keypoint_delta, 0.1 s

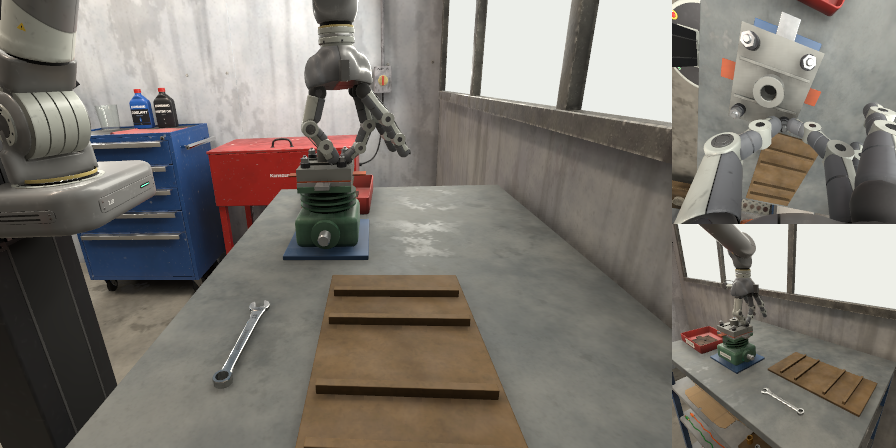R 3 119 699, 0 100 0, 98 0 18, 6, tips 0 -16 175, 30 108 169, 0 14 177, -30 108 169. Camera 308, -2 35 94, 100 5 0

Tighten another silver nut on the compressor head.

R501500498505501502493501497t500521490i500492505m500467482r500492505
